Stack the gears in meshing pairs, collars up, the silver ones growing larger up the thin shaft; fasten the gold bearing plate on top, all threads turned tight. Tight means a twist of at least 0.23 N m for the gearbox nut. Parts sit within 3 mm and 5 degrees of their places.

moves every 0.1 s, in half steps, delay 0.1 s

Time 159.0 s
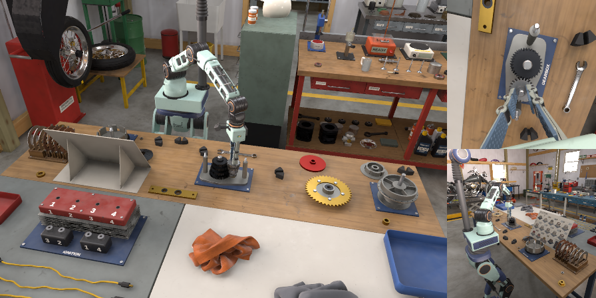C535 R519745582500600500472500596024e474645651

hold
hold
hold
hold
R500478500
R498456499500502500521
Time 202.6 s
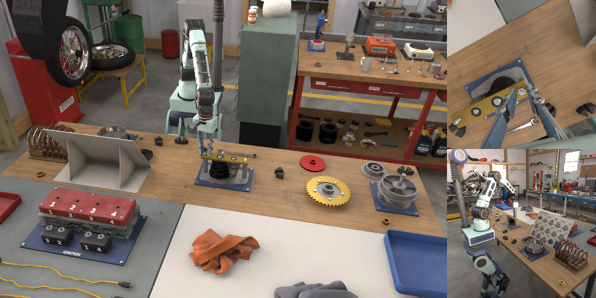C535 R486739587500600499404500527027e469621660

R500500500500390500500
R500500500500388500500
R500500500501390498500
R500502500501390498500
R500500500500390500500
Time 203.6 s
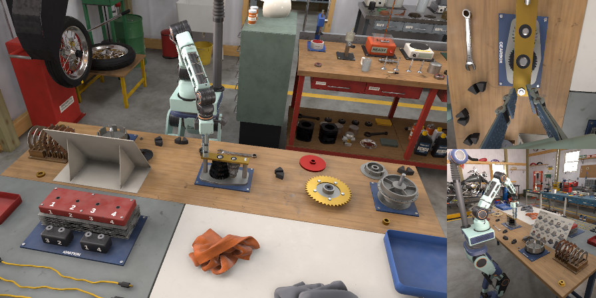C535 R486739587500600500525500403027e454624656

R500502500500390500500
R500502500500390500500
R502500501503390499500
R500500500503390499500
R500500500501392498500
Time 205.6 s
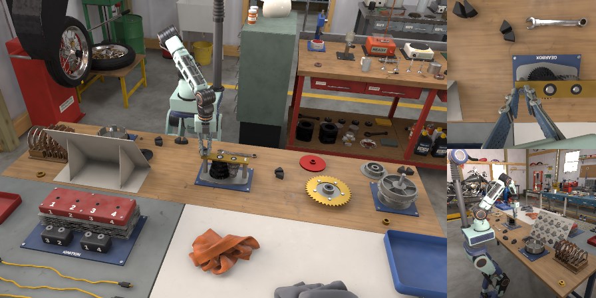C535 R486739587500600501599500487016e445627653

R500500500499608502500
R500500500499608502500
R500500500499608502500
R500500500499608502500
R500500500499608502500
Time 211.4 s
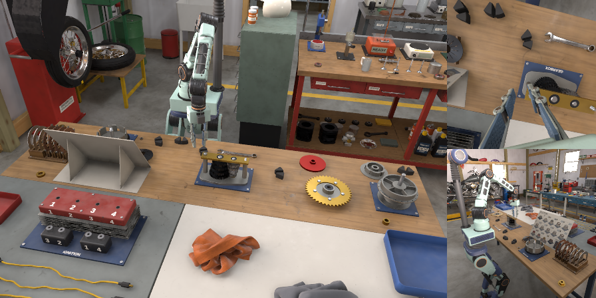C535 R473731597500600499595500531033e481616673

R416500570
R418500568
R418500568
R418500568
R418500568
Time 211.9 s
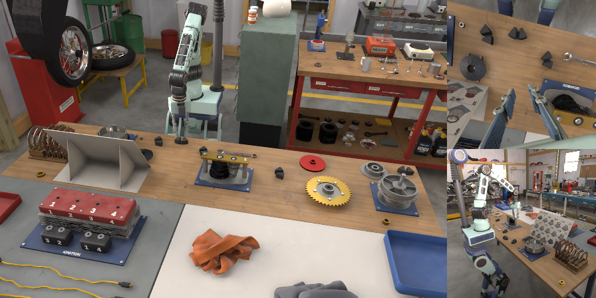C535 R450731616500600499595501531033e469608685

R416500570
R416502570
R418502568
R418500568
R419500566503500499500
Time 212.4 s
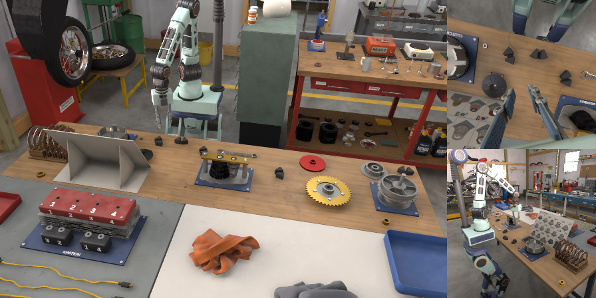C535 R429731633500600499595501531033e460605694

R419506566
R419512566
R420518565
R420528565499500502500
R424544558
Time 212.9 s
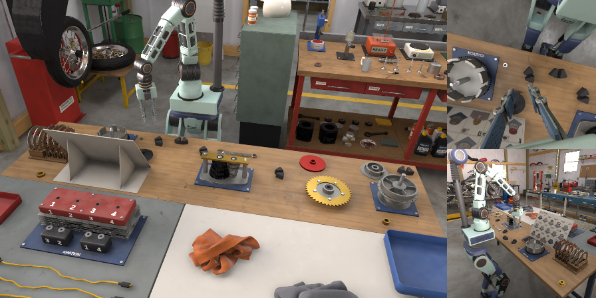C535 R405735653500600499595500531033e454605696

R432558553
R447576542
R463586528
R480576516
R491558506
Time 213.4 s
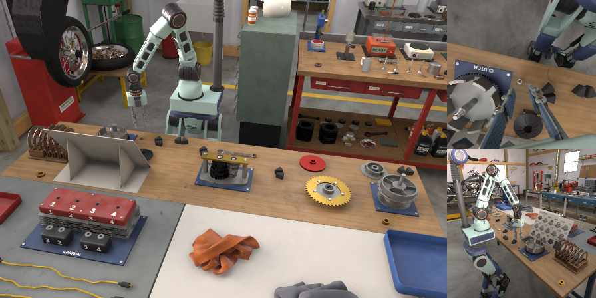C535 R392755664500600500595500531033e442613675

R499530502
hold
hold
hold
hold
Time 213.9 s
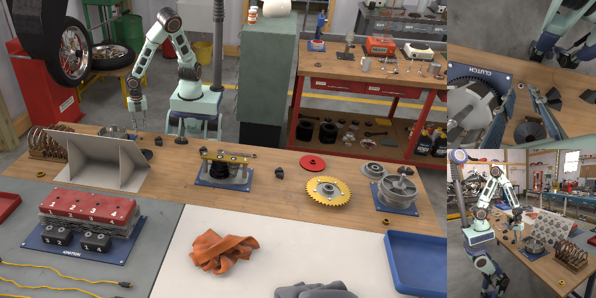C535 R392758664500600500595500531033e440615673

R500506500500514500500
R498510499500526500500
R499514497500532500500
R499516497500532500500
R498520499500530500500
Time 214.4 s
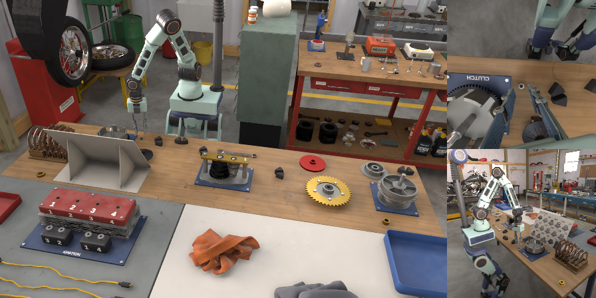C535 R391761664500600500599500512033e439616670

R498526499500528500500
R499534497500520500500
R500536500
R500530500500502500500
R500520500
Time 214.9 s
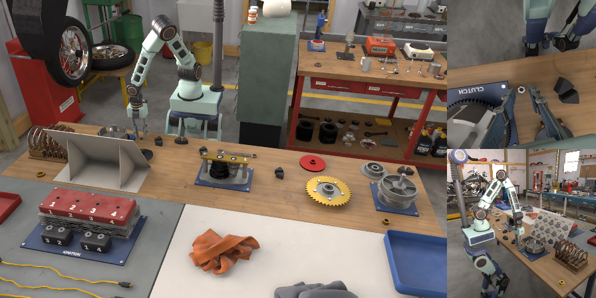C535 R391770663500600500600500494033e433622663

hold
R500502500
hold
hold
R500500500500500500467
hold
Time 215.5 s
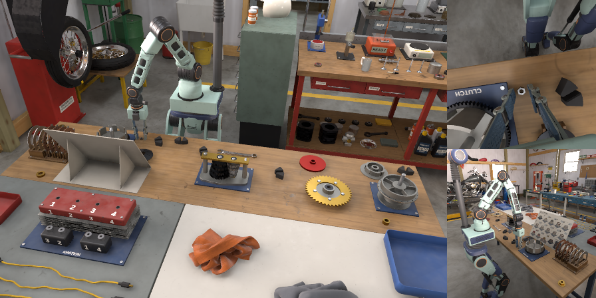C535 R391771663500600500600500494033e432623663

hold
hold
hold
hold
R500488500
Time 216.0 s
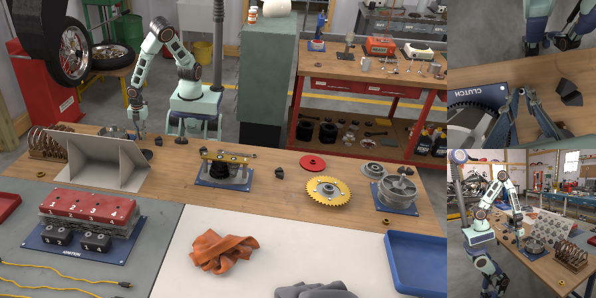C535 R391771663500600500600500494016e432623663

R500466500
R503446499500490500500
R504434498500468500500
R510422492501446498500
R521408485501426498500
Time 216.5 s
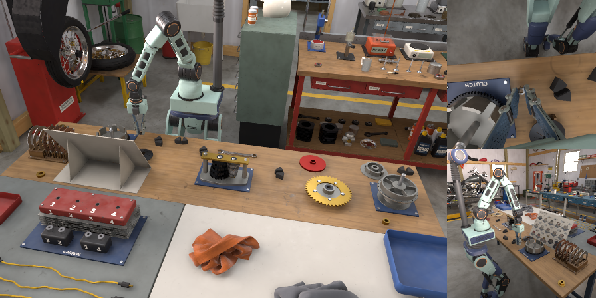C535 R392760663500600499600500505016e440617669

R535406475502412501500
R548416467500406500500
R559432457501402498500
R567448453501400498500
R573462450501398498500
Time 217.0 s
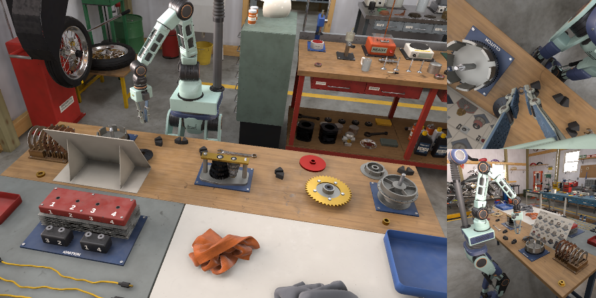C535 R404736654499600500558500582016e453605698

R573474450501400498500
R574484448499402497500
R574490448498400499500
R574496453498402499500
R571498453499402497500
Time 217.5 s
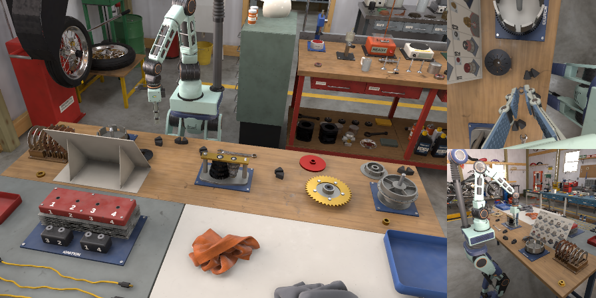C535 R423730641499600500475500597016e455604701

R570500455499402497500
R570500455499402497500
R570500455498400499500
R568500454498400499500
R569500457501402498500
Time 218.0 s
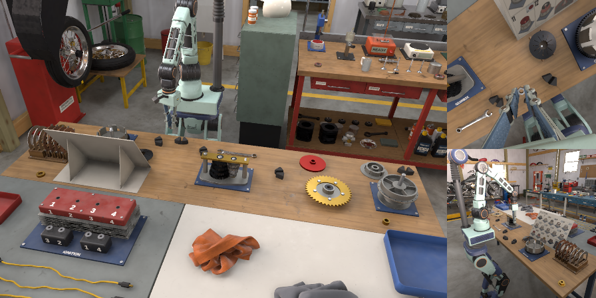C535 R444730627499600500404500528016e459605694

R569500457501402498500
R572500456499402497500
R572498456498400499500
R572498456498400499500
R573500457499400497500
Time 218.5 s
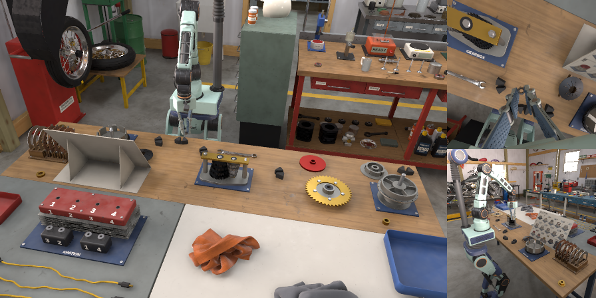C535 R464730615499600500421500439016e464608685

R573500457499400497500
R574500455498402499500
R574500455500402500500e523518460
R577500455500402500500
R582500455499400497500
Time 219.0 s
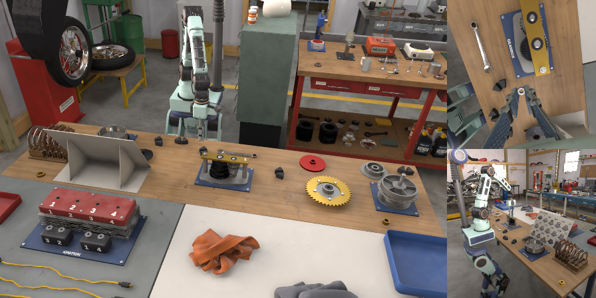C535 R483730605500600501494500400016e468612676

R583500454499400497500
R587500451500402500500
R593502448500402500500
R595502450499404497500
R597500451499406497500
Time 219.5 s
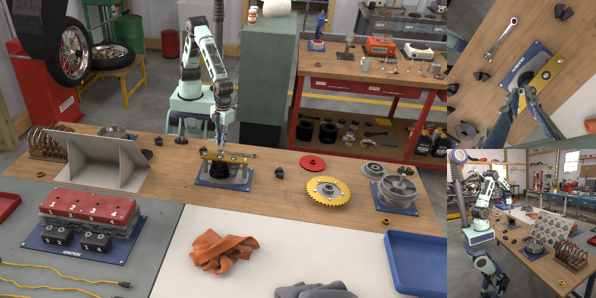C535 R506730592499600501577501436016e473620662

R590500456499420497500
R580502461498436499500
R561508468498460499500
R546514477498482499500
R529516485
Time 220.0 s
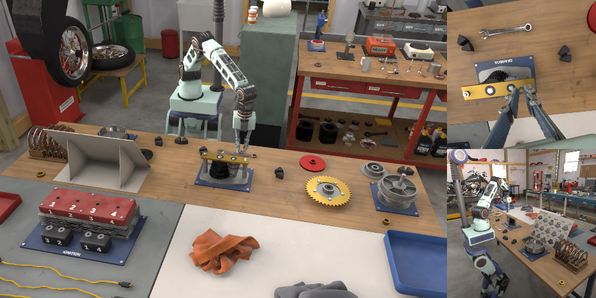C535 R530731580499600501600501499016e483636648

R513508494
hold
hold
hold
hold
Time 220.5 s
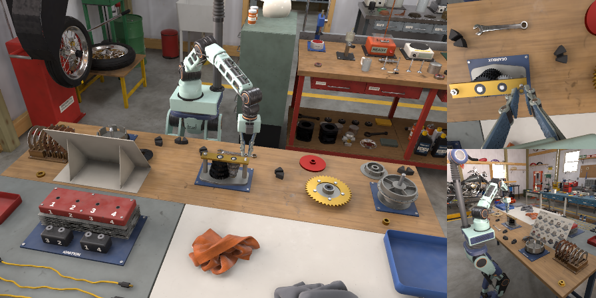C535 R533733578500600500600500500016e484637647

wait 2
R499502502500492500500e505500503
R501506503500478500500
R502508504500470500500
R499510502503466499500
R500510500503474499500
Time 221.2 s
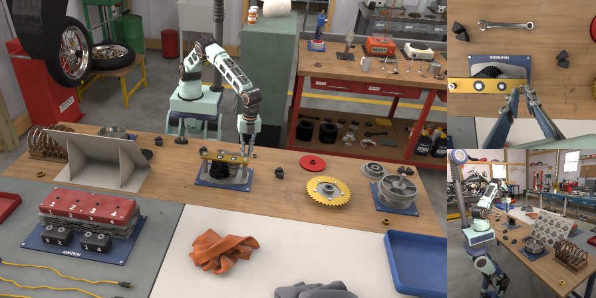C535 R533734579500600500599500516016e483638647

R500510500500488500500
R500510500
R500508500
R500508500
R500510500
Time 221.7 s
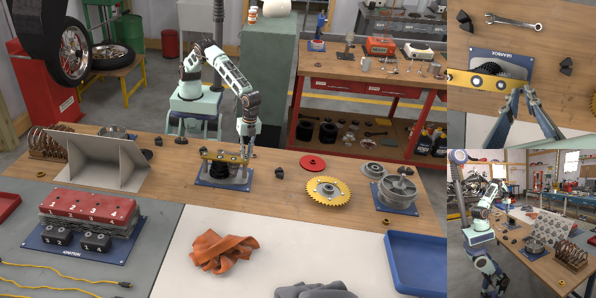C535 R533737579500600500597500525016e483639646

R500512500
R500510500
R500508500
hold
hold
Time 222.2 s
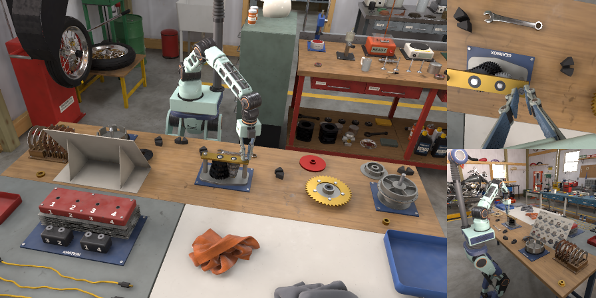C535 R533738579500600500597500525016e483639646

R499506502500542500500
R499506502500586500500
R499504502500604500500
R501504503500606500500
R502504501499608502500
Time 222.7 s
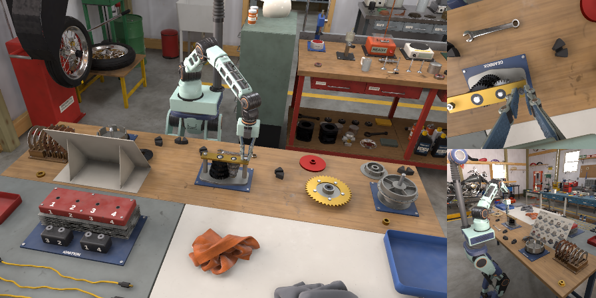C535 R533738579501600500594500466016e487638648

R502504501499606502500
R502504501499606502500e528496516
R502504501500606500500
R502504501499606502500
R502504501499606502500
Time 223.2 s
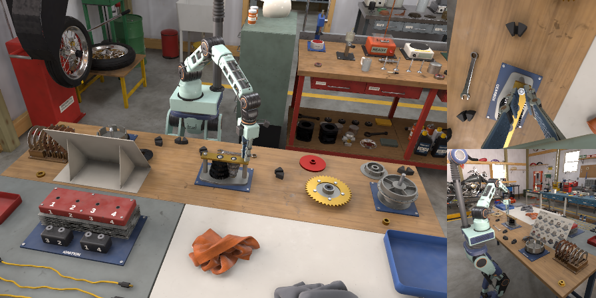C535 R533739579501600500532500405016e492638651

R502504501497606501500
R501502498497606501500
R501502498500606500500e529506514
R501502498500604500500
R501502498499604502500
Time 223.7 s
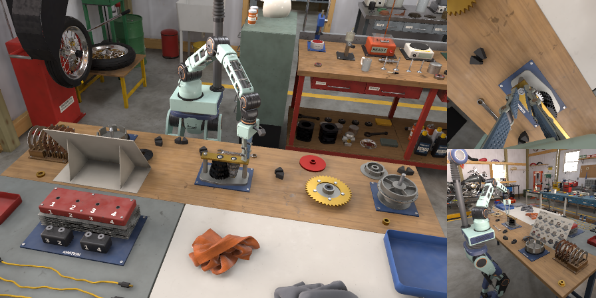C535 R533739579500600500431500427016e499638655

R501502498499606502500
R501502498497606501500
R501502498497606501500
R501502498499604502500
R499500497499606502500
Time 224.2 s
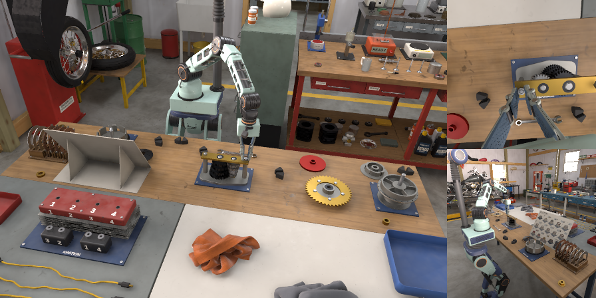C535 R533739579500600500400500508016e504639657

R499500497499604502500
R499500497499604502500e527514513
R499500497499604502500
R498500499499604502500
R498500499499604502500
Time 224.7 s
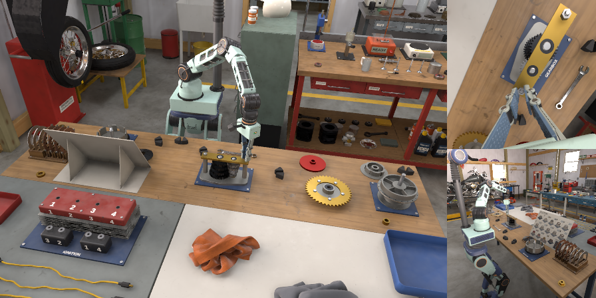C535 R533739579500600501452500588016e510643660

R498500499499604502500
R498498499499604502500
R498498499499604502500e524518511
R500498500499606502500
R500498500499604502500
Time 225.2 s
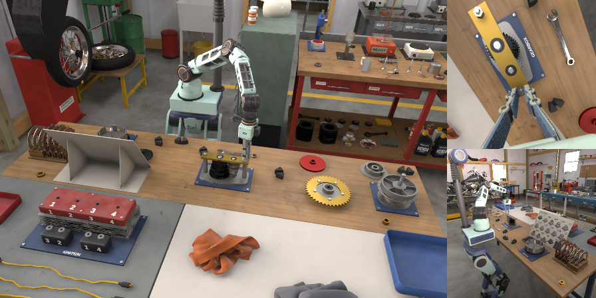C535 R533739579500600501547499589016e515646662

R500498500499604502500
R500498500499598502500
R500498500499560502500
R500498500500520500500
R500498500500504500500
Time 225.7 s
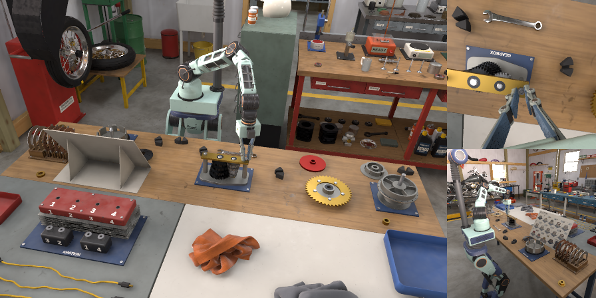C535 R533739579500600500597500522016e520650664

hold
R500498500500500500511
hold
hold
hold
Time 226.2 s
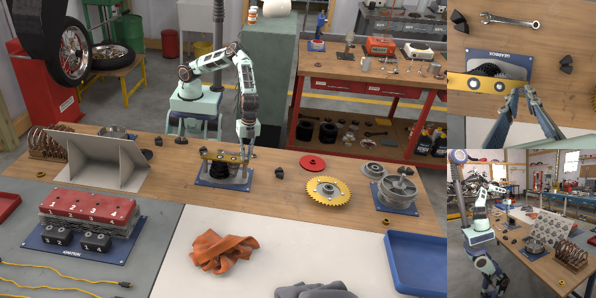C535 R533739579501600500598499522023e520649664

R500500500500492500500
R500500500500452500500
R500500500500412500500e491492496
R500502500500394500500
R502502501500390500500
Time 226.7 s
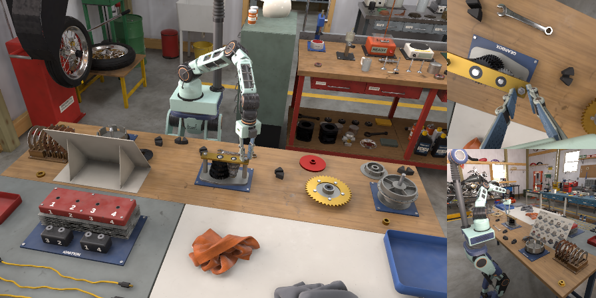C535 R533739579500600500579500561027e517648663

R500500500500388500500
R497500501500388500500
R500500500500390500500
R500500500502390501500
R500500500500388500500e482488491
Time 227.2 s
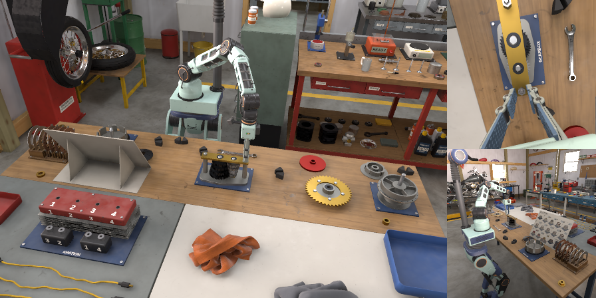C535 R533739579500600500486500599027e511643660

R500500500500388500500
R499500502500388500500
R500500500503390499500
R500500500503390499500
R500500500500390500500
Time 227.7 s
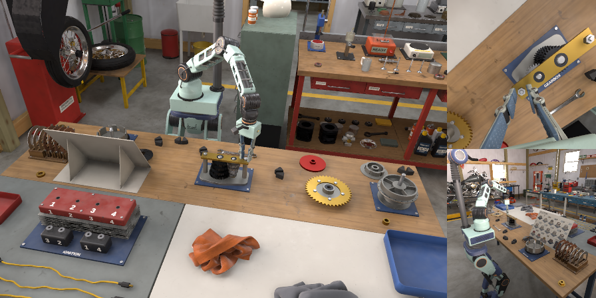C535 R533739579500600500407500537027e505640658

R500500500500390500500e481492492
R500500500500390500500
R500502500503388499500
R499500502503388499500
R500500500500390500500
